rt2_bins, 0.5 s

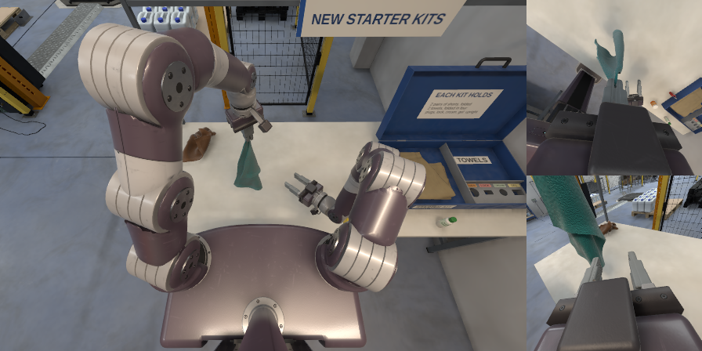R 400 -124 1037, 69 69 -21, 71 -71 -1, 50. L 434 47 1294, 6 -2 -100, 50 -86 5, 3. Base. Head 0 62. Camera 7 -1 1829, 47 0 -88, 0 -100 0

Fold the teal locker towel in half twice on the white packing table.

0 128 128 128 128 128 128 120 130 127 128 125 129 178 255 128 128 128 128 128
